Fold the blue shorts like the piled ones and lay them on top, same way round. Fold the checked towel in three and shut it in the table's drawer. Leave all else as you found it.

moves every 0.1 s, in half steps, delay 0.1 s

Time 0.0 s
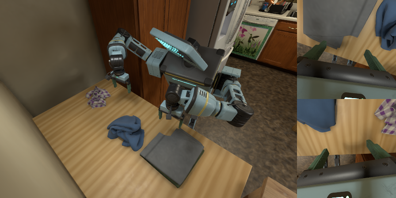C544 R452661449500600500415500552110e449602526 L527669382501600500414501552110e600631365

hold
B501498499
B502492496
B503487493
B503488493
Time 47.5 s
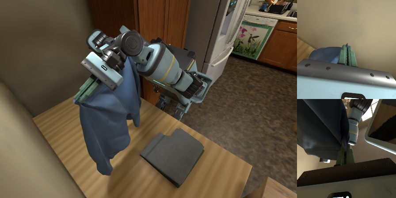C544 R475574403566497425572476565003e408608508 L448572328436546439425447539003e539598379

hold
hold
hold
hold
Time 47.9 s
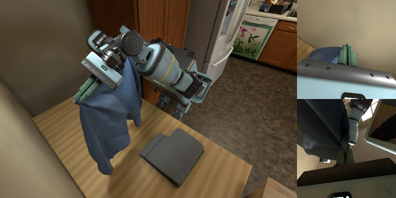C544 R475574403566497425572476565003e408608508 L449572328436546439425447539003e539598379

hold
hold
hold
hold
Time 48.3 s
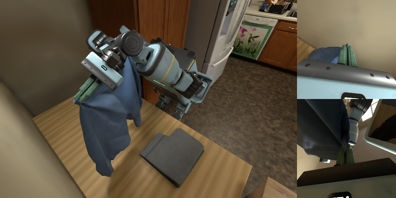C544 R475574403566497425572476565003e408608508 L449572328436546439425447539003e539598379

hold
hold
hold
hold
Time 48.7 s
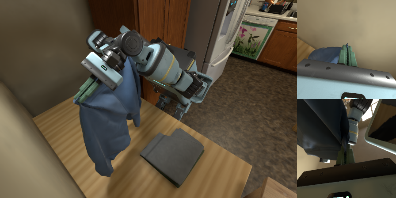C544 R475574403566497425572476565003e408608508 L448572328436546439425447539003e539598379

hold
hold
hold
hold
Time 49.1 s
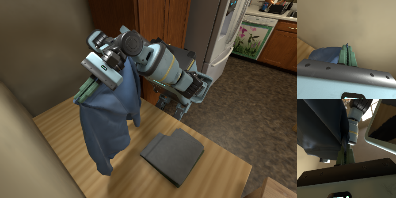C544 R475574403566497425572476565003e408608508 L448572328436546439425447539003e539598379

hold
hold
hold
hold
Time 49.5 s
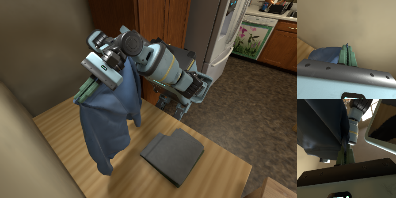C544 R475574403566497425572476565003e408608508 L448572328436546439425447539003e539598379

hold
hold
hold
hold
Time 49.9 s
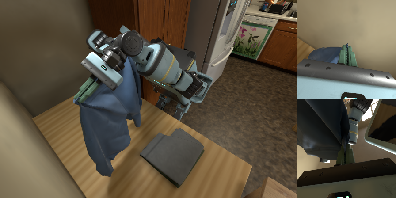C544 R475574403566497425572476565003e408608508 L449572328436546439425447539003e539598379

hold
hold
hold
hold
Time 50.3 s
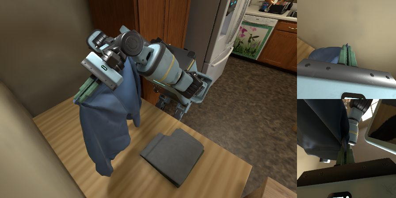C544 R475574403566497425572476565003e408608508 L448572328436546439425447539003e539598379

hold
hold
hold
hold
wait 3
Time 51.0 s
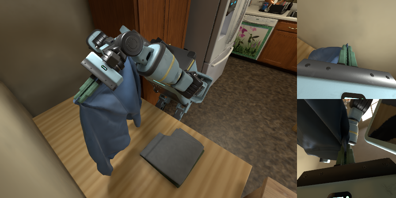C544 R475574403566497425572476565003e408608508 L449572328436546439425447539003e539598379

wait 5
B499502499
B498505496
B497509493
B496513490
L502500496 B495517488
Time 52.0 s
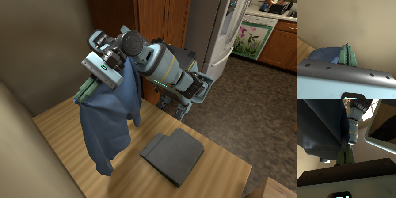C544 R476574403565497424573476564003e410608508 L448572329435547440425447540003e540598378

B493521485
B492525482
B491527480
R501498503 B491530478
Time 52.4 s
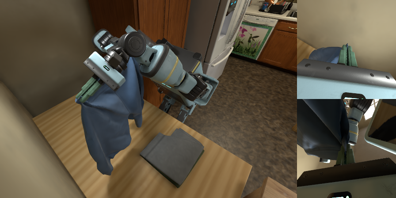C544 R481574402562497422576476561003e419608510 L450572329433547443427447543003e543597374

B490532476
B490534475
B489536474
B489538473
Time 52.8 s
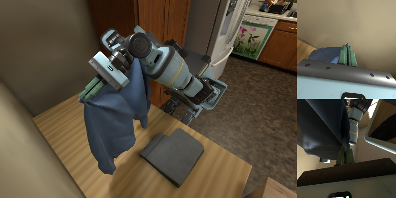C544 R488574401556497417580476555003e434608513 L452572330429547448430447548003e548597368

B488538472
B488538472
B489537472
B489537473
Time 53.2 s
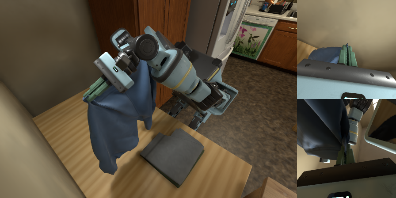C544 R496574398549497413584476548003e452608514 L454572330425547454434447554003e553597361

B489536474
B489534475
B490532476
B491530478
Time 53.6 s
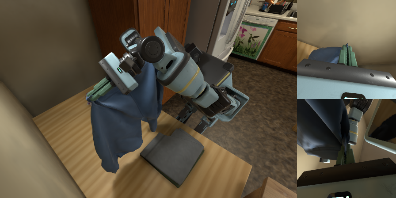C544 R504574395542497409588476541003e469608514 L457572331421547460439447559003e558597353

B492527480
B493523483
B494520485
B494516488
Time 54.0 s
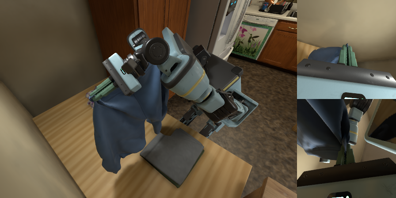C544 R509574392536497407590476536003e482608513 L458572331419547465443447563003e560597347

B495513491
B497509494
B499505496
hold
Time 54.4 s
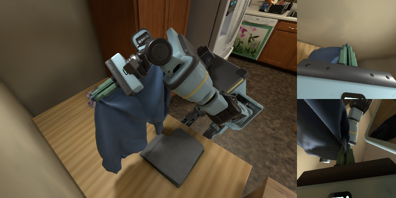C544 R512574390533497406591476533003e489608512 L460572331418546468445447564003e562597344

hold
hold
hold
hold
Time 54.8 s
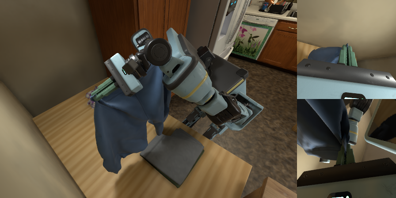C544 R512574390533497406591476533003e489608512 L459572331418547468445447565003e562597344

hold
hold
R500500500500500500500 L500498500
hold
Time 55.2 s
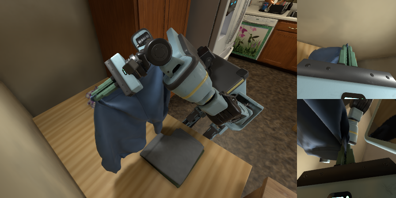C544 R512574390533497406591476533003e489608512 L459572331418547468445447565003e562597344

L500500500
hold
hold
hold
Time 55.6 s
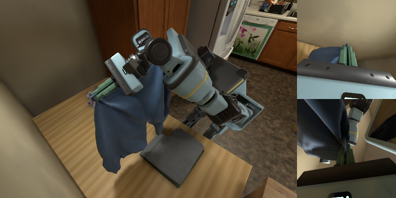C544 R512574390533497406591476533003e489608512 L459572331418546468445447564003e562597344

hold
hold
hold
hold
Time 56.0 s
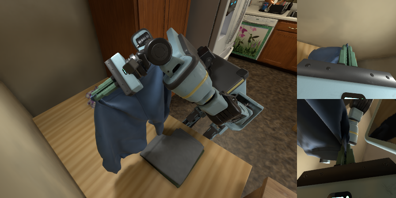C544 R512574390533497406591476533003e489608512 L459572331418546468445447564003e562597344

hold
hold
hold
hold
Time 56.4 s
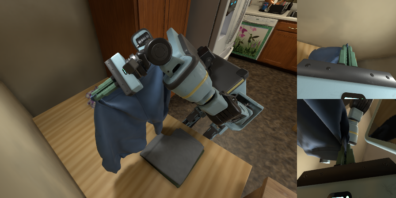C544 R512574390533497406591476533003e489608512 L459572331418546468445447564003e562597344

hold
hold
hold
hold
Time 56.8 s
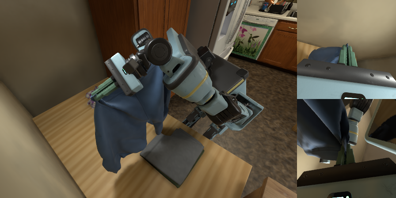C544 R512574390533497406591476533003e489608512 L459572331418546468445447564003e562597344

hold
hold
hold
hold
hold
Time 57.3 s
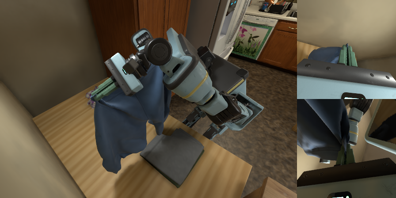C544 R512574390533497406591476533003e489608512 L459572331418546468445447564003e562597344

hold
hold
hold
hold
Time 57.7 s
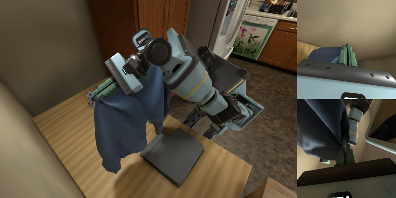C544 R512574390533497406591476533003e489608512 L459572331418546468445447564003e562597344

R500522504504500497500 L501518498500500500500
R498550504510500494500 L498538499498500499500
R494572503515498492500 L496560498498502499500
R491584509521498491500 L496572500498502499500
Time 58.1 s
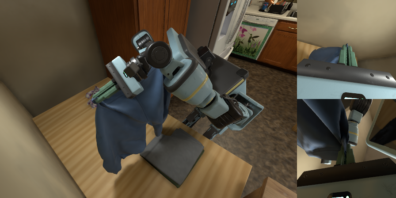C544 R512579390533500406591473532003e489609513 L459576331418547467445448565003e563599340

R485586515523500492500 L490574506497502501500
R482578522520502492500 L483572516499504502500
R471570530519504494500 L470570527501504503500
R461566536521506495500 L458570537501504503500
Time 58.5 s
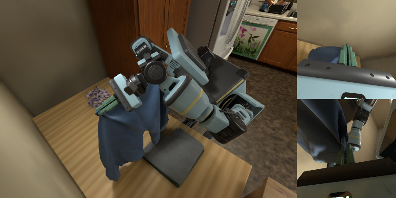C544 R509597393534512407589463527003e488613518 L457591333417546468446449567003e564608331

R453562543522506493500 L451568546501504503500
R450560548520506492500 L446566551501506503500
R449560550519504494500e504528536 L442566553501506503500
R448560547519504494500e504528531 L443564552501504503500
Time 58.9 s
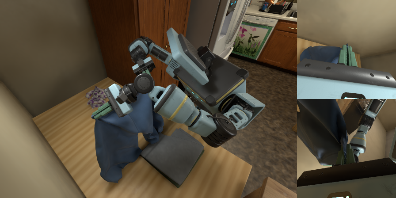C544 R499611401531524408588455517003e490616527 L447606342415545471449448569003e558614332

R450560544519506494500e506522528 L448564547501504503500
R454562544518506496500 L452566545501506503500
R455562542518504496500 L453562541501506503500
R455562542516504495500 L453564541501504503500
